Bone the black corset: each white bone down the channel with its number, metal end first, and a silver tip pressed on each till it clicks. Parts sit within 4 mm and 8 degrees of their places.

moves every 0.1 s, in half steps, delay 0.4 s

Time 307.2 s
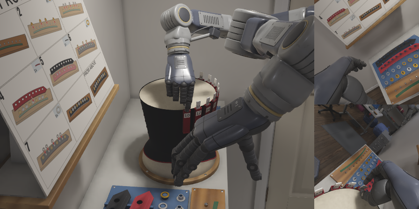C528 R518614468500600503503503400005t515532624i516561626m507543568r490541562l479540555e569585540 L523590363500600500599500486096t515512623i521394624m504394625r487393622l472396602e549554429

Rm500500502
Rm500500502
R503500500m500501502
R503500503
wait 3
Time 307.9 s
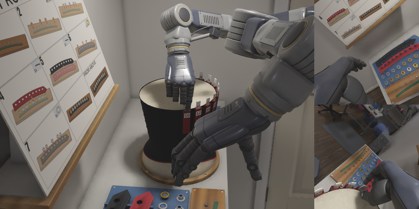C528 R518614468500600503503503400005t515532624i516562626m506543573r490540566l478540559e569585540 L523590363500600500599500486096t515512623i521394624m504394625r487393622l472396602e549554429

R503478495
R504454499500504500500
R510436528499518498500e508466525
R519432564499534496500
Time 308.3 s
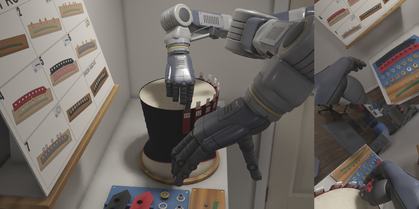C528 R518614468500600503503503400006t515532624i516562626m506544574r490540566l478540559e569585540 L523590363500600500599500486096t515512623i521394624m504394625r487393622l472396602e549554429

R525448596499542496500
R529470616498542494500
R528484625498540494500e576506570
R528492625499538493500e581506563
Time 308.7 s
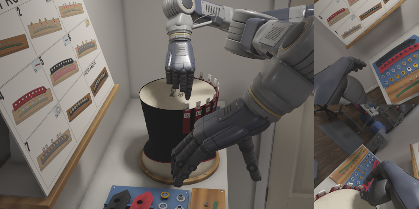C528 R519604472501600503494503400006t515532624i516562626m506544574r490540566l478540559e569581542 L523590363500600500599500486096t515512623i521394624m504394625r487393622l472396602e549554429

R526498623498538494500e580510553
R528502622499538496500e580514543
R527516621499538496500e580520535
R527532618498540494500e581528526
